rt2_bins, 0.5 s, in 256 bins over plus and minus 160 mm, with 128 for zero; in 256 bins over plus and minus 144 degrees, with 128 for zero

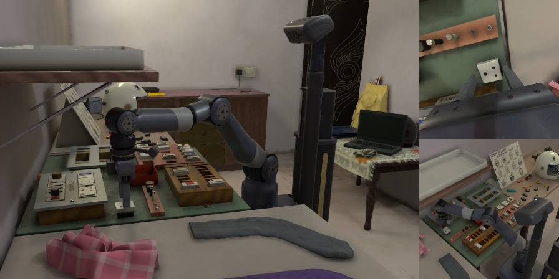R 590 291 30, 0 0 -100, -10 100 0, 62. Base. Camera 614 1330 462, -24 -94 -25, -97 25 1

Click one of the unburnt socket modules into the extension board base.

0 129 130 115 128 128 127 111 128 128 128
